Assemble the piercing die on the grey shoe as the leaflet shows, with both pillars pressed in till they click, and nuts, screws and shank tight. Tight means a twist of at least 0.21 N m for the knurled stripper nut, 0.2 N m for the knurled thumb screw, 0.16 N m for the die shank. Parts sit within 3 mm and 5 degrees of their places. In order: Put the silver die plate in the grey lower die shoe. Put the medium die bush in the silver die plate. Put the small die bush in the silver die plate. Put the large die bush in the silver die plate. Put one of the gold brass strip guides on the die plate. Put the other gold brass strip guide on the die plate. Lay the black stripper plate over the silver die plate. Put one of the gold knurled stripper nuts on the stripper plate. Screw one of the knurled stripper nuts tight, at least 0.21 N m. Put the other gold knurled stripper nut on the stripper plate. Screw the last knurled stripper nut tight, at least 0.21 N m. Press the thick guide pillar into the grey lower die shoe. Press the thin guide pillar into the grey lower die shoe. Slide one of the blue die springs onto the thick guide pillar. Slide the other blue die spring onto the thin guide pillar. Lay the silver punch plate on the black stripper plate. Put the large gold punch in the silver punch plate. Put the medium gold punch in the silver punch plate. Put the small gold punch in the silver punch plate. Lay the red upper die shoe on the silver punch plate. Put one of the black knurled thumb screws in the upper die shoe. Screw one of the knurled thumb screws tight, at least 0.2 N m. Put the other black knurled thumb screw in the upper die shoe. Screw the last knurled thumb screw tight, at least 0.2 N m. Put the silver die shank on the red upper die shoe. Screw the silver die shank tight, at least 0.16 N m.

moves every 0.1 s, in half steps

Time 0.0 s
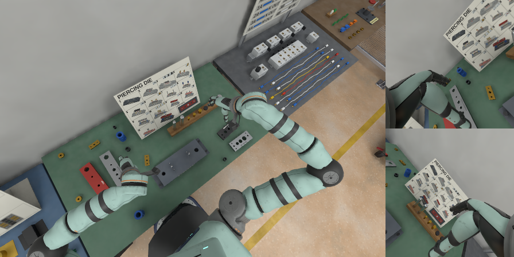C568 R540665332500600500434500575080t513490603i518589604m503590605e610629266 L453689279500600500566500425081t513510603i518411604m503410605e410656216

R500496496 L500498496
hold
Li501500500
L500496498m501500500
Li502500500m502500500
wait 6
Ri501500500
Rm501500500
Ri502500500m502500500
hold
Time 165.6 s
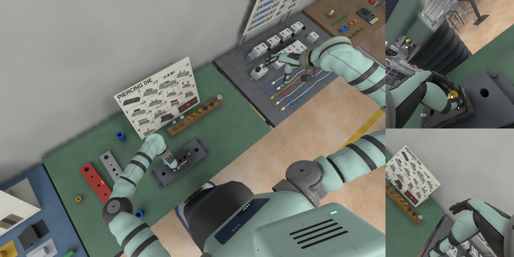C568 R591635360500600500440500580080t513490603i520589604m505590605e658599291 L492728287500600499421501561016t520475603i522447605m503447605e452660240

hold
Lt485477489i495518493m501517492
L498498504t494486496i499510497m498510496
Lt501498500i502500500m496503499
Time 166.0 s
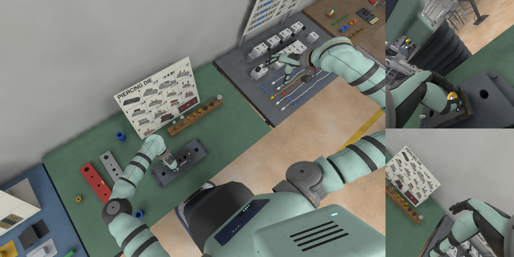C568 R591634359500600500440500580080t513490603i520589604m505590605e658599291 L491728286500600500421500561017t518476604i520448606m508444606e452660240

Lt502500500i501498500m497501500
Lt501501500i501498500m499500500
Lt500502500i500498500m499500499
Lt499503500m499500499
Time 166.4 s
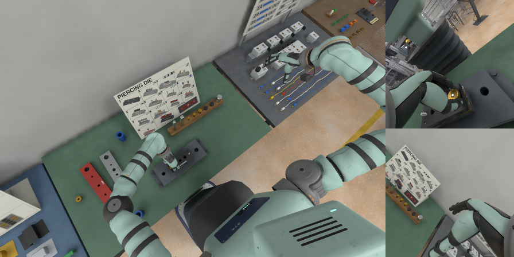C568 R591635361500600500440500580080t513490603i520589604m505590605e658599291 L492728288500600499421500562022t521477604i522442606m506442606e453660240

Lt497507500i499494499m499495499
Lt495506500i499494498m499494499
Lt494504500i498494498
Lt495502501i499498500m500498500
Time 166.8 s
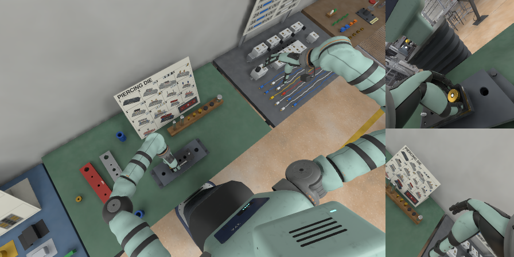C568 R591635360500600500440500580080t513490603i520589604m505590605e658599290 L492728287500600500421500562034t515483604i521436604m505437605e452660240

L502498496500494500500i499501501
L504496492502480500500m501501500
L504496490502460500500
L502498492500440500500
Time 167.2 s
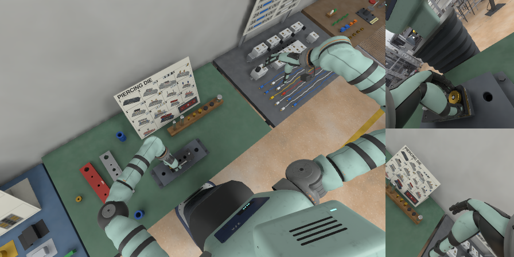C568 R591635360500600500440500580080t513490603i520589604m505590605e658599290 L492728287500600500410499543034t513484605i520438605m505437605e449660236

L500498494500430500500
L498496496502426500500
L498498498502440498500e472494458
L500498498500470498500
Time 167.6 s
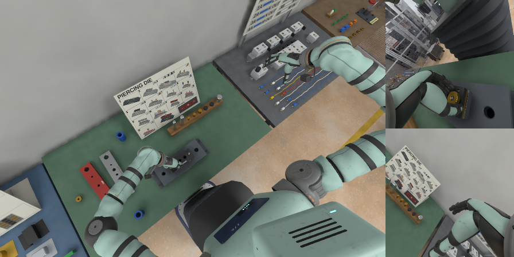C568 R591635360500600500440500580080t513490603i520589604m505590605e658599290 L492728286500600500400500498034t513484605i520438605m506438605e442660226

hold
hold
Lt499494500i500505500m500504500
hold
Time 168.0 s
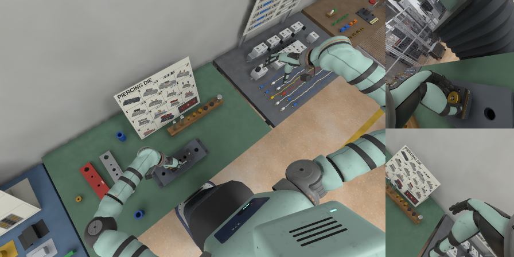C568 R591635360500600500440500580080t513490603i520589604m505590605e658599290 L492728287500600500400500496030t513482605i520440605m506439605e442659226

Lt499494500i500505500m500504501
Lt500500499i500506500m500504500
Li500505500m500505500
Li500506500m500506500
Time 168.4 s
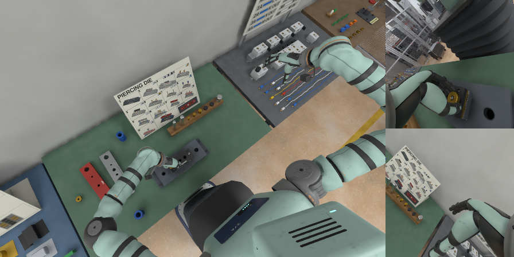C568 R591635360500600500440500580080t513490603i520589604m505590605e658599290 L492728286500600500400500497024t512482604i520446606m506444605e442660226

Lt500499500i500502500m500501500
Lt501487498i499505498m500504498
Lt502475493i498510496m499509496
Lt504466487i497515494m499513493
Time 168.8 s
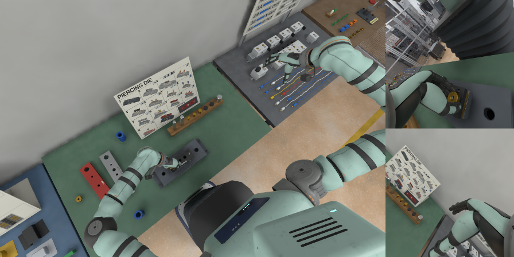C568 R591635360500600500440500580080t513490603i520589604m505590605e658599290 L492728286500600500400500497020t513479604i520448605m505445605e442660226

L498496498502506500500t503468487
L498496500502520500500t502471489m500514494
L496496502500532500500t501470487i498517493m500516493
L492496502500538500500
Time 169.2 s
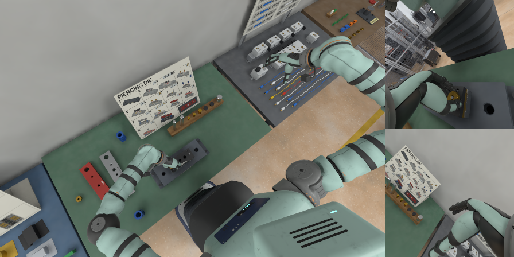C568 R591635360500600500440500580080t513490603i520589604m505590605e658599290 L492728286500600500401500513019t517477604i520447605m506445605e443660228

L492496502500540500500
L494496504500538502500t496472488
L494496504500538502500
L496496506502538500500
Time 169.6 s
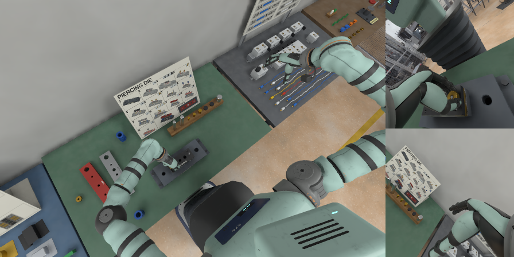C568 R591635360500600500440500580080t513490603i520589604m505590605e658599291 L492728286500600500409500541017t518475604i521447605m507444605e448661234

L498496508502538502500t494473488
L498496508500540502500
L498496508500532502500
L498496508500516502500t490475489m498517492
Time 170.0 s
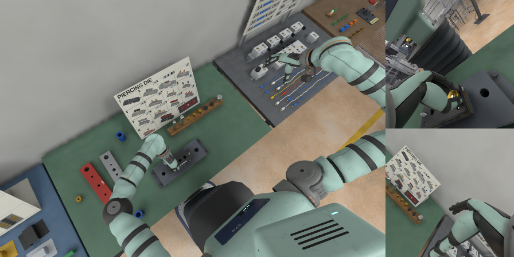C568 R591635360500600500440500580080t513490603i520589604m505590605e658599291 L492728287500600500421500561016t522474603i521446606m506445605e452661240

L498496506
L498496506502502500500
Lt487476489
hold
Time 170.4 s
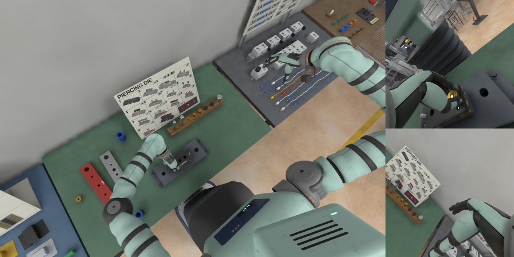C568 R591634359500600500440500580080t513490603i520589604m505590605e658599291 L491728287500600500422500562016t521474603i521446606m504445605e453661240

L500498502500500500500t486476489i496519493
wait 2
Lt485476489m501517492
Lt490483494i498512496m501512495
Lt497496499i499503499m500503499
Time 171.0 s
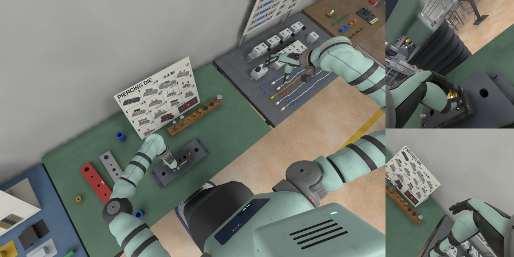C568 R591635360500600500440500580080t513490603i520589604m505590605e658599291 L491728287500600500421500562016t520475604i521447606m505445605e452661240

Lt500500499i500499500m499499500
Lt500501500i500498500
Lt499502500i500499500m500498500
Lt499502500i499499500m500498500
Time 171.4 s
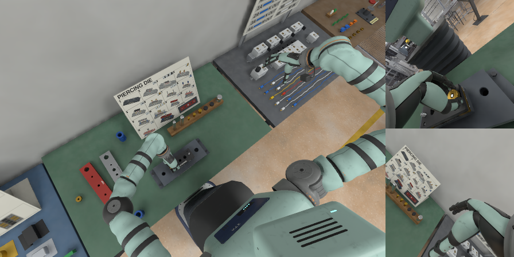C568 R591635360500600500440500580080t513490603i520589604m505590605e658599291 L492728287500600500421500562021t521476604i522443606m504442605e452661240

Lt497507500i499494499m500494500
Lt494508501i499494499m501494500
Lt494505501i498495499m501496500
Lt495502501i499499500m501500500
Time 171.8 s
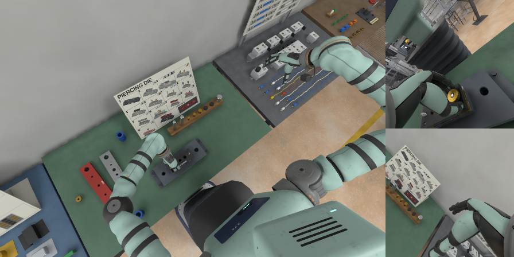C568 R591635360500600500440500580080t513490603i520589604m505590605e658599290 L492728287500600500422500562034t516483604i521437605m504437605e452661240

L500496496500496500500t497500500m501501500
L504496492502482500500
L504496490502464500500t499500500i500501500
L502496492500444500500
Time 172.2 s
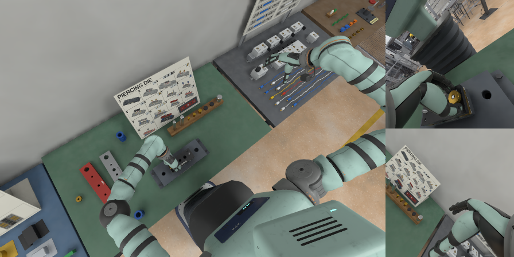C568 R591635360500600500440500580080t513490603i520589604m505590605e658599290 L492728287500600501414499550033t513483604i520437605m505438605e450661236

L500498494500432500500
L500498496500426500500
L500498498502434498500
L500498498502464498500
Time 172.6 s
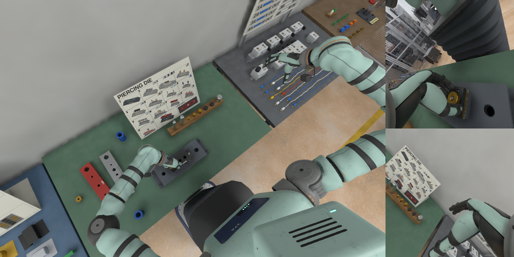C568 R591635360500600500440500580080t513490603i520589604m505590605e658599290 L492728286499600500400499501033t513484605i520438605m505438605e443662226

hold
L500498498500498500500
Lt500496500i500504500m500504500
Lt500495500i500505500m500505500
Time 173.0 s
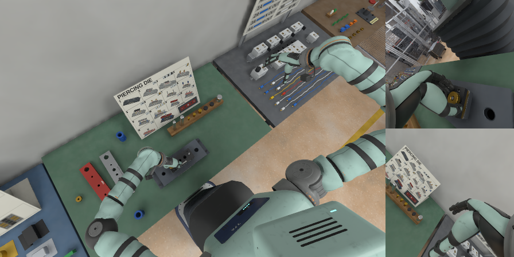C568 R591635360500600500440500580080t513490603i520589604m505590605e658599290 L492728287499600500400499496032t513483605i520438605m505438605e442662225

Li500505500m500505500
Lt499500500i500505500m500505500
Li500505500m500505500
Lt500501500i500505500m500505500
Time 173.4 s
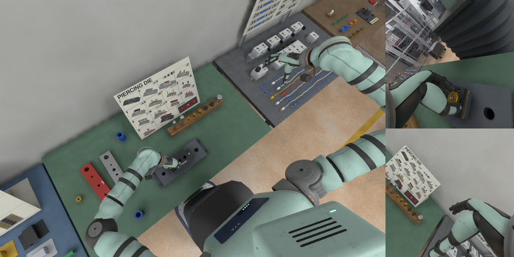C568 R591635360500600500440500580080t513490603i520589604m505590605e658599290 L492728286500600500400500496025t513482605i520445605m505444606e442662225

Li500505500m500500499
Li500505500
Lt501489498i499504499m500505498
Lt502477494i498508497m499511497
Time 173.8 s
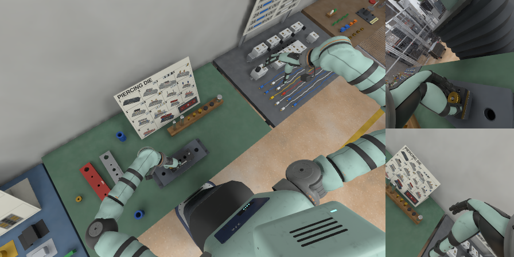C568 R591635360500600500440500580080t513490603i520589604m505590605e658599290 L492728286499600500400499496023t513482605i520448606m505445605e442662225

L498498498500504500500e502494506
L496496498500518500500t501477493i498510496m499511496
L494496500500532500500t501475491i498512495m500513494
L492498502500538500500t500478492m500513494
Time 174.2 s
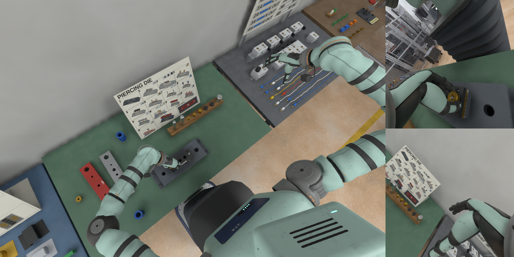C568 R591635360500600500440500580080t513490603i520589604m505590605e658599290 L492728286500600500400500509020t514478604i520447606m504446605e444661227

L492498502500538500500t500476491i498515494m500514493
L494496502500538500500t499474490i498518493m500516493
L494496502500538502500t497473489i497520492m501517492
L494498502500538502500i497520492
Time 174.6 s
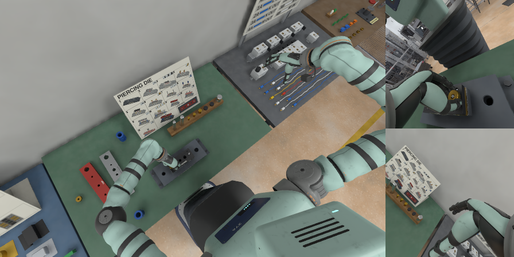C568 R592635360500600500440500580080t513490603i520589604m505590605e658599290 L492728287500600500407500537018t518476604i520445606m504446605e448662234

L496498502500538502500t494474489m500516492
L496496502502538500500
L496498504502534500500
L496498504500520502500t490474489
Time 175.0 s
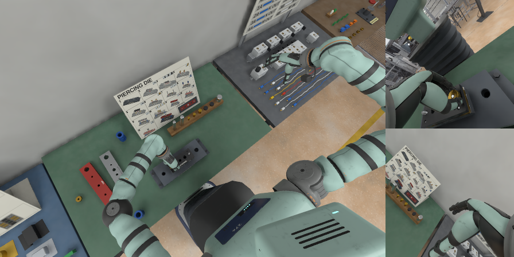C568 R591635360500600500440500580080t513490603i520589604m505590605e658599291 L492728287501600500420500560017t521475603i520445606m505446605e452662239

L496496504500508502500
Lt488476490
hold
L498498500500500500500t486476489
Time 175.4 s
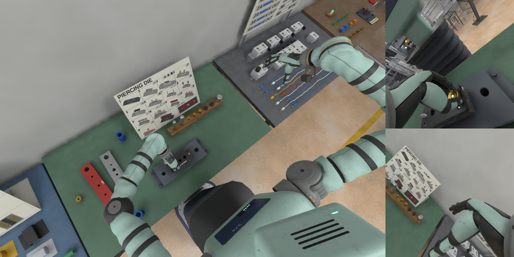C568 R591635360500600500440500580080t513490603i520589604m505590605e658599291 L492728287500600500422500562017t521475603i520445606m504446605e453661240

hold
hold
Lt485475489i498519493
Lt491481493i499514495m500513494
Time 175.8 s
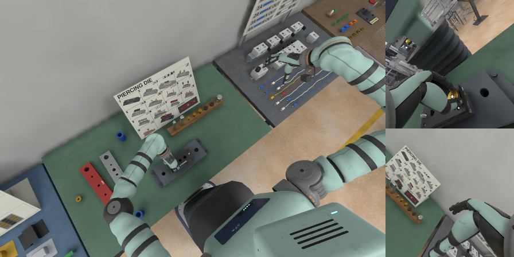C568 R591635360500600500440500580080t513490603i520589604m505590605e658599291 L492728287500600500421501562017t520475604i520446605m504446605e453661240

Lt495494499i499505499m500505499
Lt500501500i499499500m500499500
Lt500501500i498498500
Lt499502500i499498500m500498500
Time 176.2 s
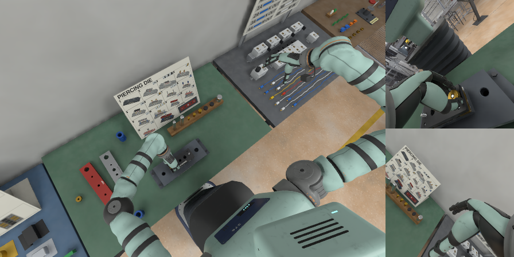C568 R591635360500600500440500580080t513490603i520589604m505590605e658599291 L492728287500600500422500562021t521477604i521443606m504444605e453661240

Lt499502500i499499500m500498500
Lt498506500i499496499m500495499
Lt495506500i499496499m501494499
Lt494504501i499496499
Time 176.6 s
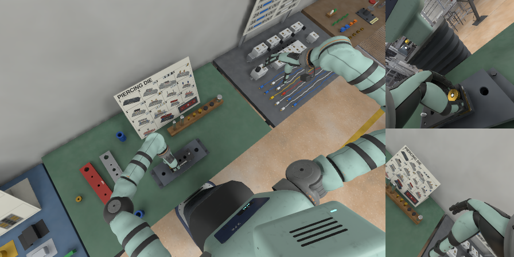C568 R591635360500600500440500580080t513490603i520589604m505590605e658598290 L492728288500600500422500562030t519481604i520439605m504440605e453661240

Li500498500m501498501
L502498496500498500500t497501500i501500500
L504496492502484500500t498500500
L504496490502468500500
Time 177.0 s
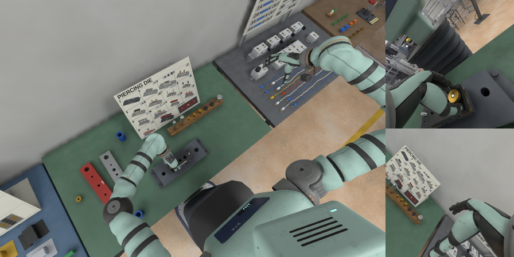C568 R591635360500600500440500580080t513490603i520589604m505590605e658598290 L492728287500600500419500558034t514483604i520437605m505437606e452661238

L500496492500448500500
L498498494500432500500
L500498496500426500500
L500498498502430498500
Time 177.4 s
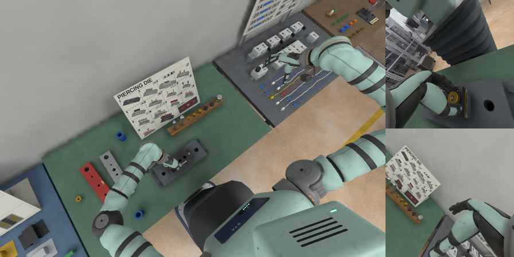C568 R591635360500600500440500580080t513490603i520589604m505590605e658598290 L492728286499600500401499515033t513483604i520437605m505438606e445662228

L500496498502458498500
hold
L500498498500498500500
Lt500497500i500502500m500504500
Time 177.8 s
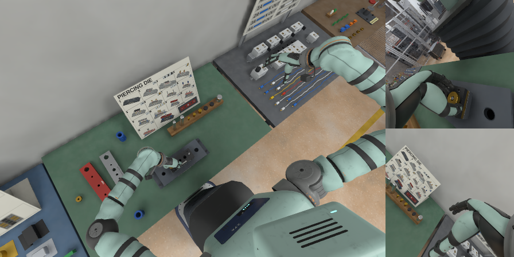C568 R591635360500600500440500580080t513490603i520589604m505590605e658599290 L492728286500600500400500496033t513483604i520437605m505438606e442663224

Lt500495500i500505500m500506500
hold
Lt499501500i500505500m500506500
Li500505500m500506500
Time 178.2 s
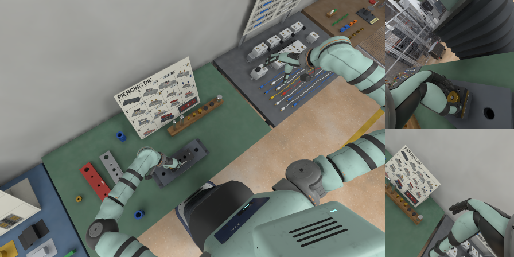C568 R591635360500600500440500580080t513490603i520589604m505590605e658598290 L492728286500600500400500496026t513481605i520442605m505443606e442663224

Li500505500m500501500
Li500505500
Li500505500
Li500503500
Lt501489498i499504499m500506498
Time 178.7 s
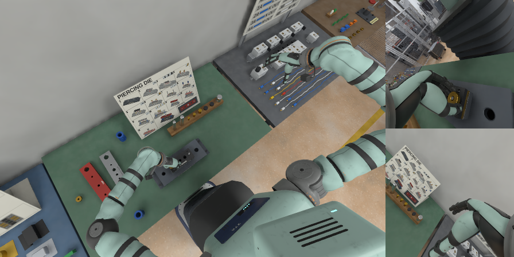C568 R591635360500600500440500580080t513490603i520589604m505590605e658598290 L492728286500600500400500496024t512483605i521448606m505444606e442663224

Lt501483496i498506497m500509496
Li498507497
L500496498500502500500t501483495i498508497m500509496
L498496498500516500500t501480494i498510497m500511496
L494496500500530500500t501478493e512494524
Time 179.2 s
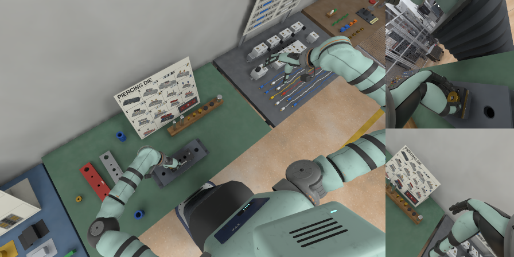C568 R591635360500600500440500580080t513490603i520589604m505590605e658599290 L492728286500600500400500505020t513479604i520447605m505446605e443663225

L492496500500536500500t501479494i498511496m499512495
L492496502500538500500t501479493i498513495m499513494
L492498502500538500500t499477492i498516494m499515493
L494498502502538502500t498475490i497519492m500516492
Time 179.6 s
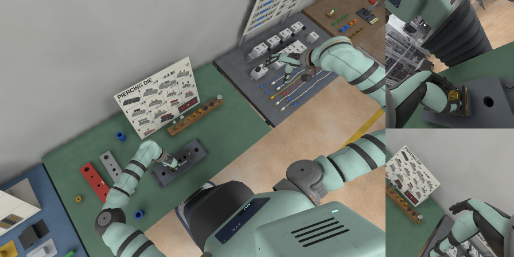C568 R592635360500600500440500580080t513490603i520589604m505590605e658598290 L492728287500600500405500532019t517476604i521445606m504446605e447662232

L496496502502538502500t496475490i497520492
L496496502500538502500
L496498502500538502500t493475490i497521492
L496498502500536500500
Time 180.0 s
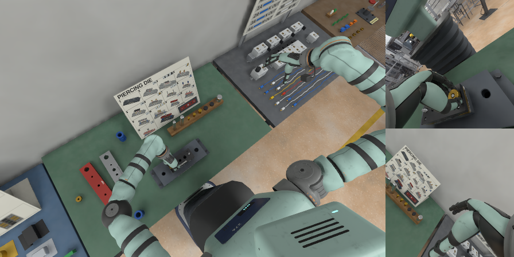C568 R591635360500600500440500580080t513490603i520589604m505590605e658599291 L492728287500600500418500557017t520475603i521444606m503447605e451662238

L496496502500522500500
L498496504t490477490m501516493
hold
L498496504500502502500t488477490
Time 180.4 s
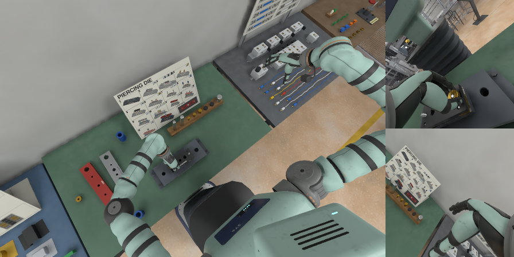C568 R591635360500600500440500580080t513490603i520589604m505590605e658599291 L492728287500600500422500562017t520475603i520444606m503446605e453662240

hold
L500498500500500500500t486477490
hold
hold
